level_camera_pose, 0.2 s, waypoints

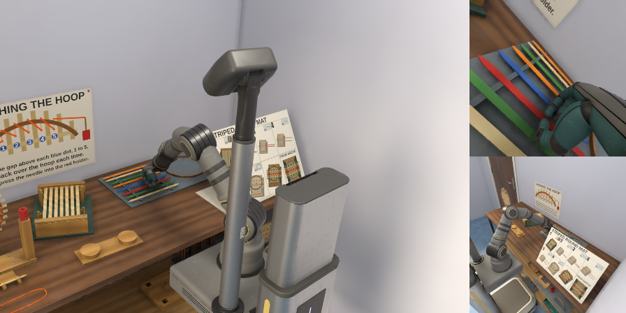R -245 976 1592, 0 100 0, -67 0 74, 0, tips 15 30 90, 16 48 91, 5 36 59. Base. Camera 990, 4 46 89, 100 -8 0
R439744648500600500433500574000t500500500i500500500m500500500 B500500500

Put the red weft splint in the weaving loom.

R439742648500600500433500574000t500505498i501496498m500500498
